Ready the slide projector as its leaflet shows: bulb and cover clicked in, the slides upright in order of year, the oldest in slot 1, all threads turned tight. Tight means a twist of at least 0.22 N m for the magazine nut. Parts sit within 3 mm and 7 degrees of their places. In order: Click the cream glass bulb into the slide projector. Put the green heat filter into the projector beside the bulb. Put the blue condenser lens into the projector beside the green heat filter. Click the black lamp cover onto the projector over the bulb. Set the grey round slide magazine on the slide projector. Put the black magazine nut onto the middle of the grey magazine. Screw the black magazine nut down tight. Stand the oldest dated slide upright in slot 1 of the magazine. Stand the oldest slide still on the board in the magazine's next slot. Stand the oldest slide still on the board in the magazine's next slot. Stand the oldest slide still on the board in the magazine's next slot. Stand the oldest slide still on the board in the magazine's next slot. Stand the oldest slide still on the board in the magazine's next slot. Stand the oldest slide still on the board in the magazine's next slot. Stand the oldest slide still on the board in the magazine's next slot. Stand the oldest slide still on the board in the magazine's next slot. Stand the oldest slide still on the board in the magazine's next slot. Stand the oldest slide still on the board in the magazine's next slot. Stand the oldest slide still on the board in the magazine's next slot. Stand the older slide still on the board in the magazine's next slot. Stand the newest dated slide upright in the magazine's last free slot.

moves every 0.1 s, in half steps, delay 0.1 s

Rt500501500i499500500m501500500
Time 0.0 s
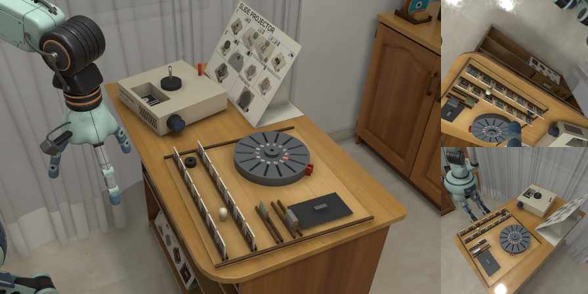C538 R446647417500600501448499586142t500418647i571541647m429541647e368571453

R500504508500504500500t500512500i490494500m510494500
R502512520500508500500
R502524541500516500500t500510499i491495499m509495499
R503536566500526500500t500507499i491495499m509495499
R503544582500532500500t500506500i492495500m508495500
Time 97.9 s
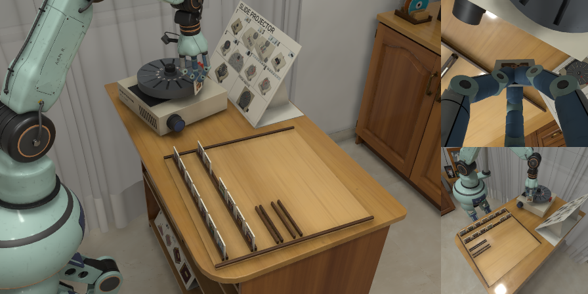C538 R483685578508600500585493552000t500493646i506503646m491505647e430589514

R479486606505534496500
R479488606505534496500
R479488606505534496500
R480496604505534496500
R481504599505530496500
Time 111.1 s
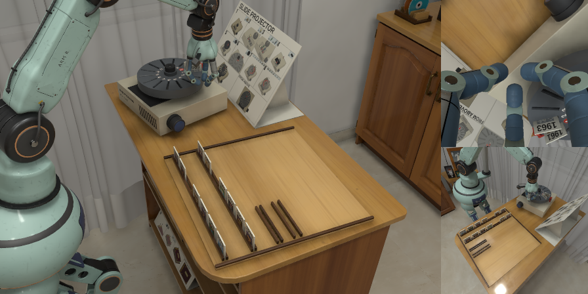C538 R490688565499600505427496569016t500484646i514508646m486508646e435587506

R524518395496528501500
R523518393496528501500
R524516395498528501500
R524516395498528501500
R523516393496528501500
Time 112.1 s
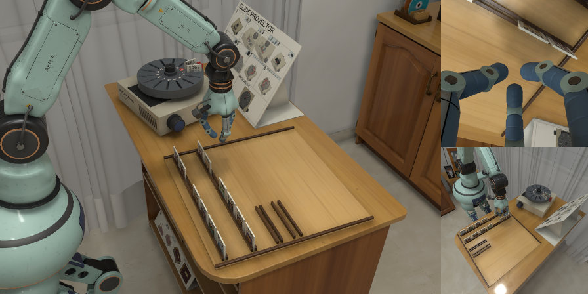C538 R503698508499600502472498596016t500484646i514508646m486508646e437583486

R524516395498528501500
R523516393496528501500
R524518395496528499500
R524520397498528499500
R523526400498526499500
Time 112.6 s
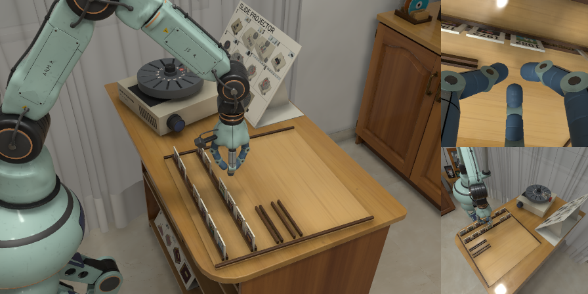C538 R510702479499600501498499600016t500484646i514508646m486508646e443585477

R521532406496524499500
R516532433496518499500
R508528464498510499500
R502518487
R501506498500502500500
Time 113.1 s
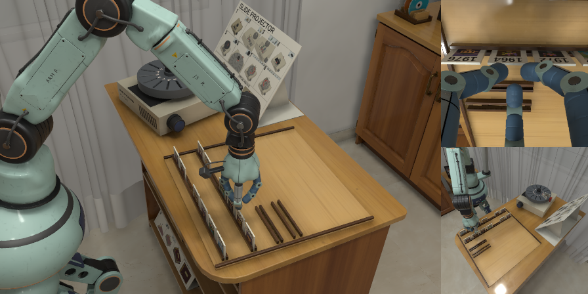C538 R514710461500600499515501599016t500484646i514508646m486508646e449590471

hold
hold
R497516497
R498532492t500504500i496498500m504498500
R498536492
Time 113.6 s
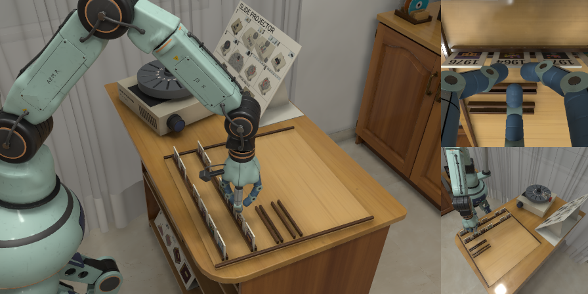C538 R514713461499600499515501599016t500484646i514508646m486508646e451591471

R499528496t500504500m504498500
R500518500t500504500i496498500m504497500
Rt500504500i496498500m504497500
Rt500499500i496498500m500500499
R500498500i495498500m500500499
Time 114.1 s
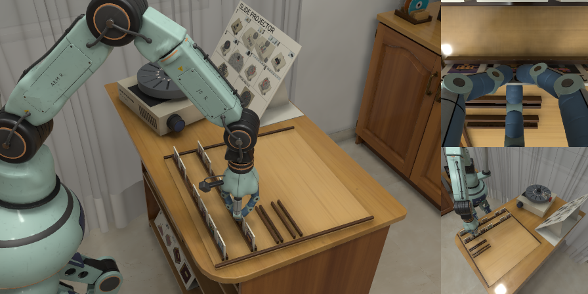C538 R514718460500600499516501599005t500490647i509505647m490505648e453593470

R500486500i495497500
R500466500t500505499i495497497m508496497
R500434500t500509497i491495493m513493494
R498414507499498498500t500512495i487494490m517491491
R492418536501494498500
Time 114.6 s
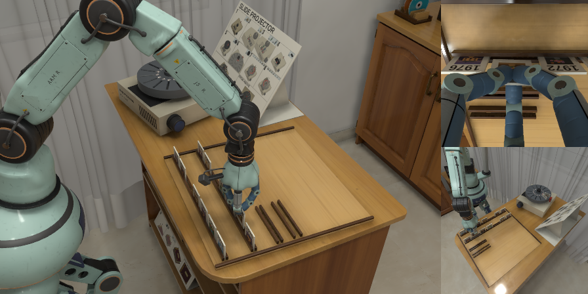C538 R514707460500600499515501599001t500491646i506502646m491505647e446587471

R482436568502488499500t500509495m515492491
R478454590500482500500
R476470597499480498500
R475480601501480498500
R473482602502480499500
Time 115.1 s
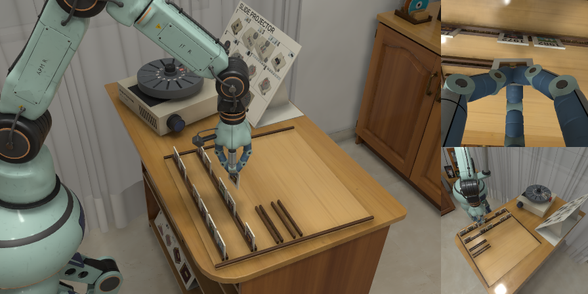C538 R509694481503600499501501600000t500492646i506502646m492505647e435580479

R474484603502480499500
R476484603501480498500
R474484603501480498500
R474486603501480498500
R475486601503480497500
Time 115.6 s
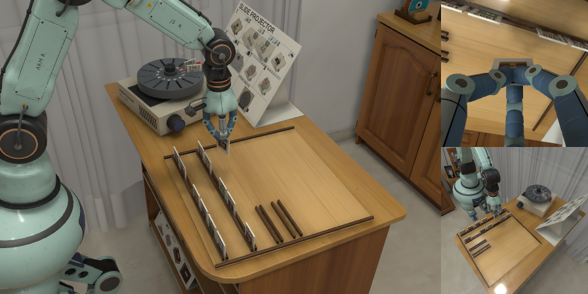C538 R501689508505600500483501599000t500492646i506502646m492505647e429578486

R476484603501480498500
R476484603501480498500
R473484602501480498500
R473484602501480498500
R474484603501480498500
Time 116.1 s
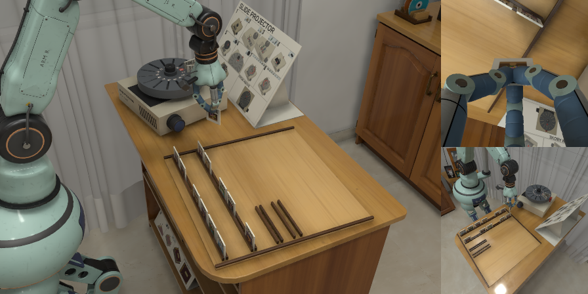C538 R494685536508600501465502594000t500492646i506502646m492505647e427579494

R475486601501480498500
R475486601501480498500
R475486599499480498500
R473484602499480498500
R473484602501480498500
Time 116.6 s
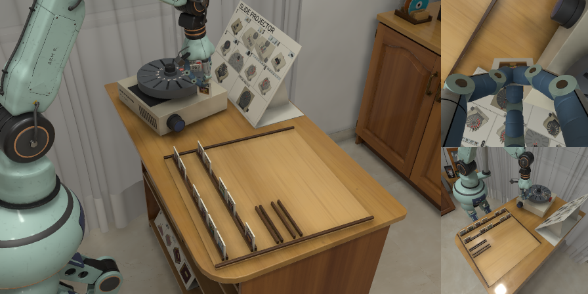C538 R487681564510600502448504585000t500492646i506502646m492505647e428583505

R475486601501480498500
R476488603499480496500i488495492m514491490
R476494603499480496500
R475510595501482498500
R481528576501486498500
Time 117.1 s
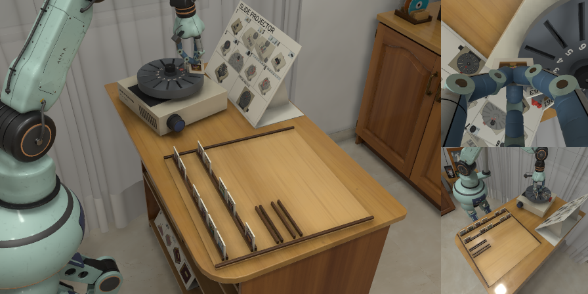C538 R481678591512599503433506574000t500492646i506502646m492505646e429592520

R489536547501492498500
R497536518
R500522500
hold
hold
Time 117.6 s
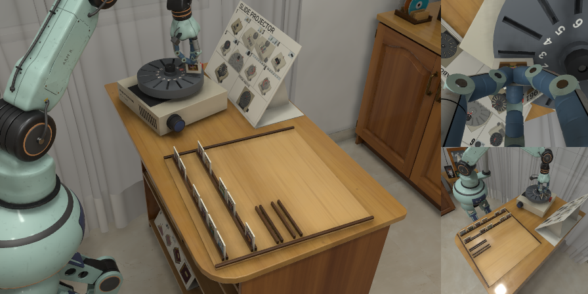C538 R478685600513599504429507571000t500492646i506502646m492505646e429597525

hold
R498508501498498501500
R498516501496498501500
R494516502
R492514502499500502500
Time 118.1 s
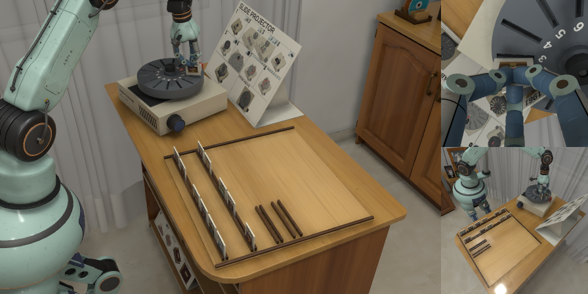C538 R478688600513599502429507570000t500492646i506502646m492505646e430598526

R498518499500500508500
R508526498504502513500
R513530496504502515500
R513530496504500513500
R508518498503498510500
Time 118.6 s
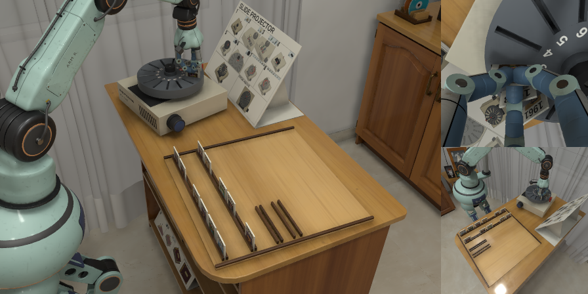C538 R479695599502600504429498570000t500492646i506502645m492505646e434602527

hold
R500504500500500500500
hold
Rt500506497i491497495m511493494
Rt500502499i497499498m504498498
R500506500t500499500i501501500m499501500
